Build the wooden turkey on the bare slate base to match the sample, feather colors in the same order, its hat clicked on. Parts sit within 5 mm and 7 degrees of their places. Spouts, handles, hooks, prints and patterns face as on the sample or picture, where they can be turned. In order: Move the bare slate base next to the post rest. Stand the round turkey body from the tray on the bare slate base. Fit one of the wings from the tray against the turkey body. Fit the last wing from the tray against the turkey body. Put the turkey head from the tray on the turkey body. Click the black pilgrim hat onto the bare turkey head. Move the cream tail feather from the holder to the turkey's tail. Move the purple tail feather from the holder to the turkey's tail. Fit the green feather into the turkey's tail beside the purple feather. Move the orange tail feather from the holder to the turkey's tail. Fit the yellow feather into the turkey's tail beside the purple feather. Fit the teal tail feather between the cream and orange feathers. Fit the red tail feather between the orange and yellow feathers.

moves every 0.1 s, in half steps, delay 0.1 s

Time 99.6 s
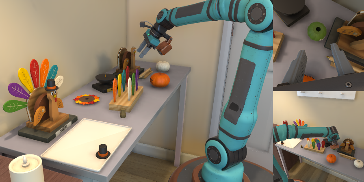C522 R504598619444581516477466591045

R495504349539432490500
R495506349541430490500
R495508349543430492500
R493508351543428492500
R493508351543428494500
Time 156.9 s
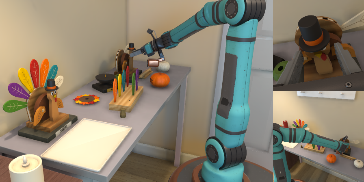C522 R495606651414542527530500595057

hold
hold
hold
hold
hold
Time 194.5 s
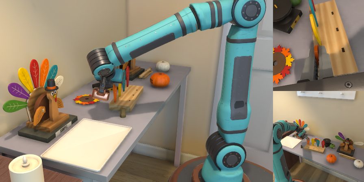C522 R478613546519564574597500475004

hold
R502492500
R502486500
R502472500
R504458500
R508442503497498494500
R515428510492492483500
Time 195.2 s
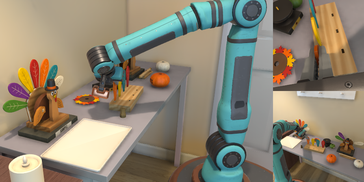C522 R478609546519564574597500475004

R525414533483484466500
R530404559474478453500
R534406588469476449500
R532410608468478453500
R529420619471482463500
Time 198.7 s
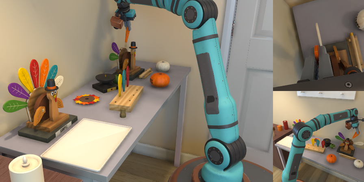C522 R489577686518590540592499460004

hold
R500498496
R499500494502500502500
R499504490
R497506490
R499508490
R499510492
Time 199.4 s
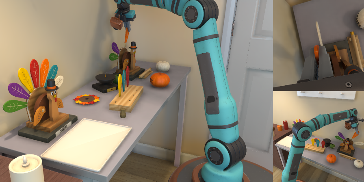C522 R489579685517590541592501460004

R499514492
R499520490
R497526488
R495532487
R497528490
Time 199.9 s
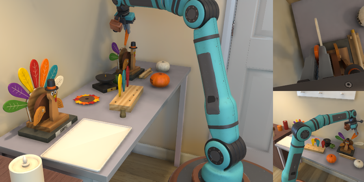C522 R488583683517590541592501460004

R499518492
hold
hold
hold
R500502498500500500512
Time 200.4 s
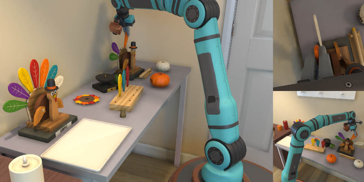C522 R488585683517590541592501460004

hold
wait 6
R500496496
hold
R500494496
hold
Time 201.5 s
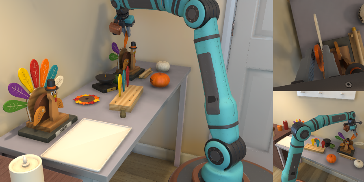C522 R487585683517590541592501460016

hold
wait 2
R501490494
R499482490
R496464482
R493446473
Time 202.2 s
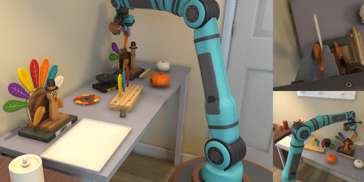C522 R487584682517590541592501460016

R488430459498500498500
R486424440494498497506
R487434408492496495500
R490454378488494495500
R492476357488494495500
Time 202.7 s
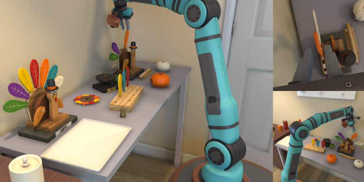C522 R485573674518590539592499461022

R493494347488494495500
R493506343490494495500
R495514343492494497500
R495518343492494497500
R497524343
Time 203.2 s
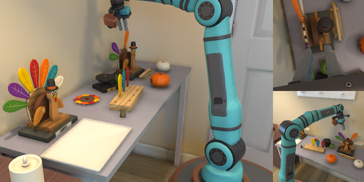C522 R483572642519592533594493466022

R497526343494496499500
R497530345494496501500
R497532345
R497536347496496504500
R497538347496496504500
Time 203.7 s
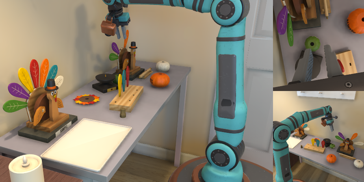C522 R482577615519593531595491469022

R499540349498496504500
R498544351498496504500
R498548353497496506500
R498554353499496506500
R498558357499496506500
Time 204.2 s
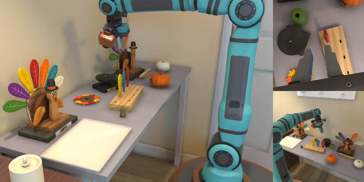C522 R481586583515594531596494472022

R497568363501496508500
R498576377501496510500
R501576410
R503570448501498508500
R502554480
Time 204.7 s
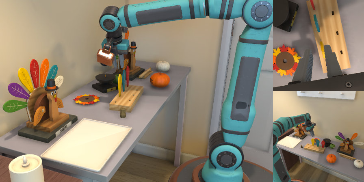C522 R481599560511594533597498474022

R502536496
hold
R502506502
hold
hold
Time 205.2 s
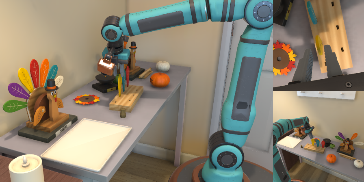C522 R481606557508594533597500474022

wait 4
R504498500
hold
hold
R504510504
R505520509500498500500
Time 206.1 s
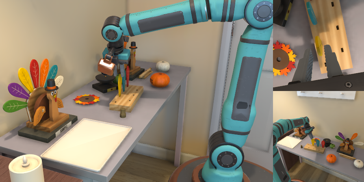C522 R481607558508594533597500474022

R507532515
R509536515
R507532513
R505524509
hold
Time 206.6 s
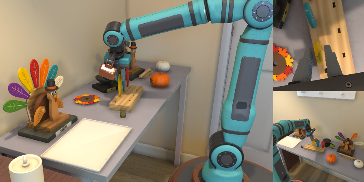C522 R482613560508594533597500475022

hold
hold
R502498500500500500478
hold
hold
hold
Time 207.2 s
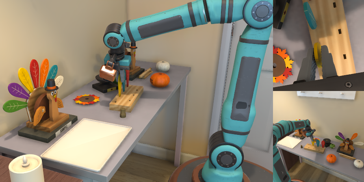C522 R482614561508594533597500475004

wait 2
R502494500
R502486500
R502474500
R502460498
R506446499500500498500
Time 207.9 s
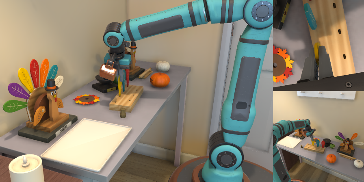C522 R482612561508594533597500475004

R514430501
R525408512501502490500
R534390525500504484500
R533382549500508476500
R529384571501508470500
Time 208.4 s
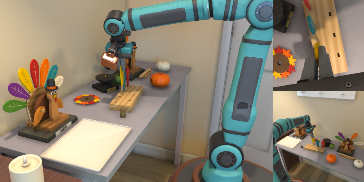C522 R485598562512594533597497475004

R519394594505510466500
R509406611507508467500
R498422624511508471500
R491432632516506477500
R485444637522506484500
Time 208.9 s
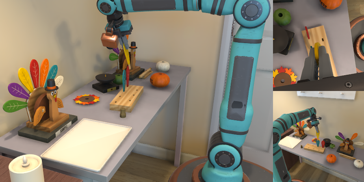C522 R488578580532589534593478469004

R480452643525504490500
R476462646528504499500
R471470648532502505500
R467478648533500511500
R465486647535498515500
